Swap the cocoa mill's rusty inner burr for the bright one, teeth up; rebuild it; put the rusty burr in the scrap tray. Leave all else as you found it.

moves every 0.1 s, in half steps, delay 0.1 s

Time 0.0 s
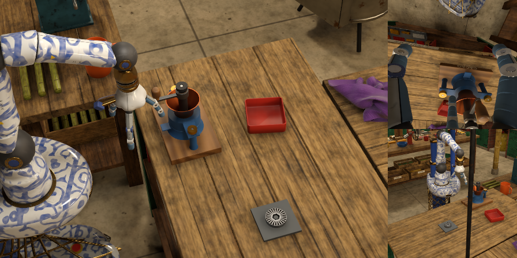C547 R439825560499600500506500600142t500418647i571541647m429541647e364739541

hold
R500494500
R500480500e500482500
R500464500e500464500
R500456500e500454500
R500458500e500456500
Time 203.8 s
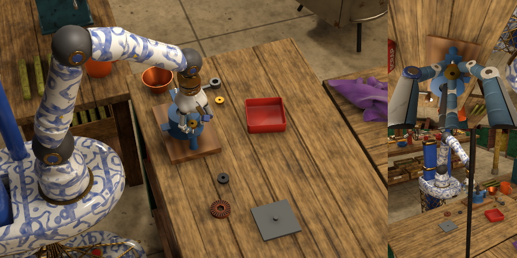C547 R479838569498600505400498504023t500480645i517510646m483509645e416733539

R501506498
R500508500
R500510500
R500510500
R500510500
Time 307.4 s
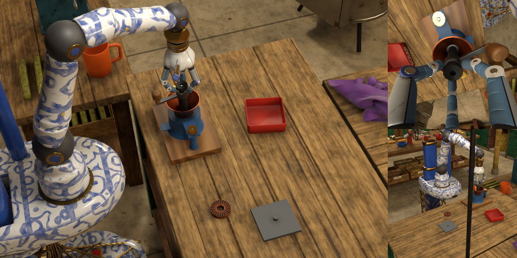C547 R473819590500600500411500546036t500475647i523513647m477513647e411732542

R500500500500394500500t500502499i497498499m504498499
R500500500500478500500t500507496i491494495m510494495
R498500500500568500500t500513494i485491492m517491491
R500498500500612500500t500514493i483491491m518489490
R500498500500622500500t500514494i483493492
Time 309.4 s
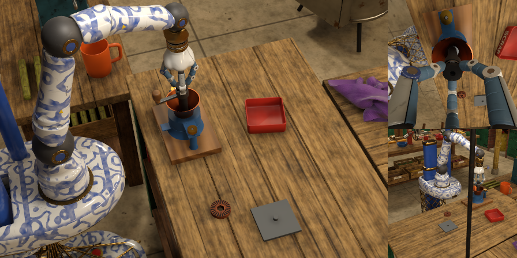C547 R472819590499600500588501452028t500478646i520510646m480511646e409732546

R501498498500622500500
R501496498500622500500i482495492m516487491
R501496498500622500500t500510495i487496494m512490493
R500498498500624500500t500504498i496499498m505497498
R500496498500616500500t500499500i501500500m500501500
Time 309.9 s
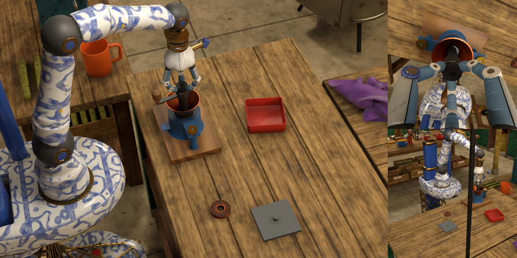C547 R473819590500600500495500400029t500478646i519510646m479510646e408732547

R500496498500574500500t500499500i502501500m500501500
Rt500499500i501501500m499501500
R500500500500504500500t500498500i502502500m498500500
Rt500497500i502502500m497501500
hold
R500500500500490500500t500498500i502501500
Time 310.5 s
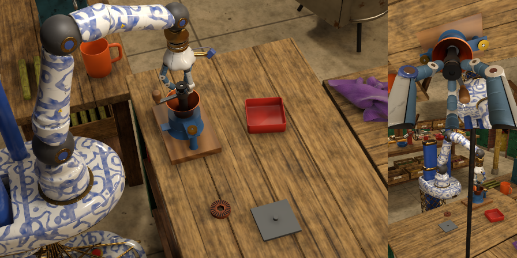C547 R473819590500600500453500412037t500474646i523512646m476513647e408732547

R500500500500450500500i502501500m499501499
R500500500500406500500t500499501i501502501m499501500
R500498500500382500500t500499500
R500498500500378500500t500499500
R500500500500378500500
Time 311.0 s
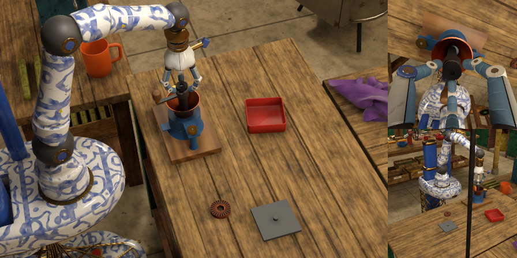C547 R473819590499600500519500402041t500472647i525514647m475514647e408732547

R500500500500376500500
R500500498500378500500
R500500500500378500500
R500500500502378500500
R500500500500378500500
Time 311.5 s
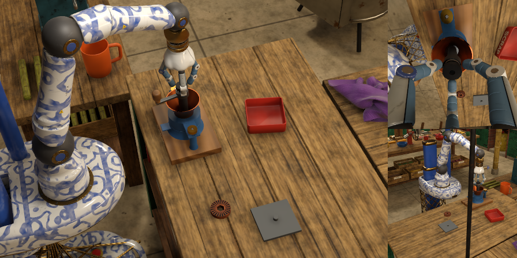C547 R473819590499600500597501475042t500471646i525515647m475514647e409732546

R500498500500378498500
R500500500500376498500
R500500500500378500500
R500500500500378500500
R500500500500378500500
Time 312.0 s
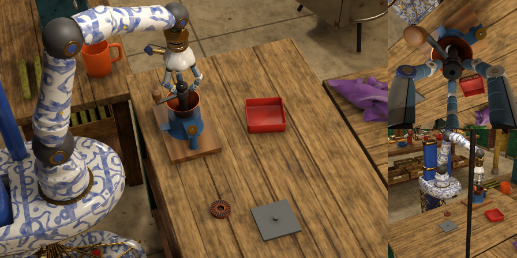C547 R473819590500600500565500576042t500471646i525515647m475514647e410732545

R500498498500376500500
R500498500500378498500
R500500500500378498500
R500500500500378498500
R500500500500378500500t500502500i497498500m503499500
